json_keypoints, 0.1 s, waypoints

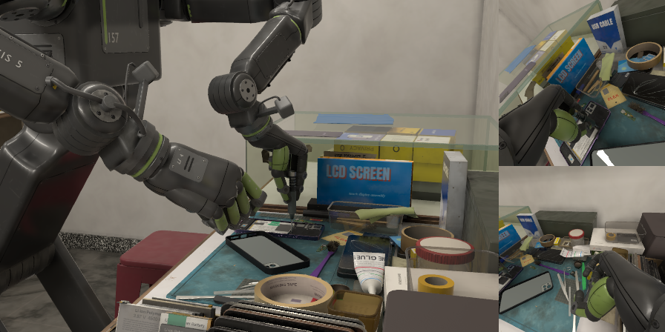R 370 -243 136, 0 65 -76, 100 0 0, 16, tips 17 25 107, 17 69 108, 6 44 74, -10 40 66, -21 39 59. L 385 61 85, 9 -1 -100, -51 -86 -4, 1, tips 17 -34 124, 16 -56 126, 6 -45 62, -10 -44 55, -20 -38 54. Base. Camera 609 -901 349, -29 93 -21, 95 30 -1
{"right": {"points": [369.5, -320.9, 227.2, 351.8, -243.4, 135.5, 387.8, -243.5, 135.6], "thumb": [17.2, 25.3, 106.5], "index": [17.2, 68.7, 107.6], "middle": [6.4, 43.8, 74.0], "ring": [-9.6, 40.0, 66.1], "little": [-21.1, 39.1, 59.4]}, "left": {"points": [374.6, 62.1, 204.7, 379.6, 51.6, 84.8, 390.6, 70.0, 85.6], "thumb": [17.3, -34.0, 124.0], "index": [16.1, -55.7, 125.7], "middle": [6.5, -45.3, 62.0], "ring": [-10.0, -43.7, 55.5], "little": [-20.4, -38.3, 54.4]}, "base": [0.0, 0.0, 0.000]}

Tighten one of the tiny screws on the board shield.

{"right": {"points": [369.7, -320.3, 227.5, 351.1, -242.9, 135.8, 388.1, -243.1, 135.6], "thumb": [17.4, 24.7, 106.6], "index": [17.4, 69.2, 107.7], "middle": [6.4, 44.6, 72.7], "little": [-21.4, 39.5, 59.0]}, "left": {"points": [376.4, 66.0, 202.8, 377.2, 54.7, 82.9, 392.5, 67.6, 83.4], "thumb": [18.1, -52.1, 118.0], "index": [20.1, -36.5, 117.5], "middle": [6.5, -45.3, 61.9], "ring": [-10.2, -43.8, 55.2], "little": [-19.9, -38.9, 53.6]}, "base": [-0.6, 0.3, 0.000]}
